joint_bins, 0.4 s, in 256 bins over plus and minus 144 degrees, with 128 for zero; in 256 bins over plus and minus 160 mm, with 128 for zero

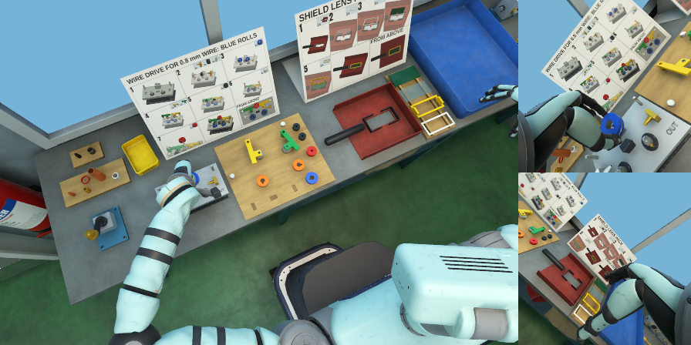R joints -15 97 76 118 147 -124 77, 321 -393 347, 0 0 -100, 100 0 0, 81, tips 13 -10 103, 18 89 104, 3 89 105. L joints 96 88 -85 109 96 -61 59, 544 310 148, 0 0 -100, -99 12 0, 21, tips 13 -16 104, 14 -61 105, 5 -38 53. Torso joints 231. Base. Camera 243 240 966, 28 -13 -95, -42 -91 0

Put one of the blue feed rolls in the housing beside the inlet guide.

128 128 128 128 128 128 128 255 128 128 128 128 128 128 128 128 128 120 135 130 124 146 137 89 17 128 128 128 128 128 128 128 128 128 128 128 128 128
